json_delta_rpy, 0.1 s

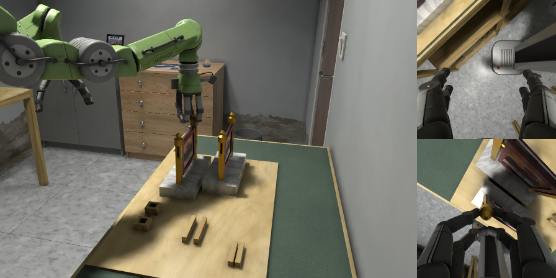R 615 -99 178, 0 0 -100, -19 -98 0, 18, tips 18 -17 146, 18 17 146, -18 5 142, -18 -4 142. L 307 128 222, -1 -30 -95, -100 2 0, 126, tips 18 74 147, 18 -74 147, -18 -74 147, -18 74 147. Base. Camera 58 -990 549, 54 75 -38, 82 -58 1

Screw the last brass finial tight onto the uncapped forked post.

{"right": {"position": {"x": 0.8, "y": 1.8, "z": 0.2}, "rotation": {"roll": 0.1, "pitch": -0.2, "yaw": -5.5}, "grip": 0.03}}
